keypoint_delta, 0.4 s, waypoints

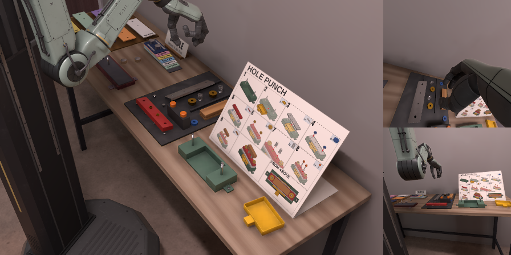R -19 684 1236, 0 100 0, 98 0 18, 37, tips 20 28 149, 30 84 150, 8 84 150, -13 48 80. Base. Camera 921, 0 65 76, 100 0 0

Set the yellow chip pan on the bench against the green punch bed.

R498499500496500500505500501t500499500i500500500m500500500r500500500 B499500430
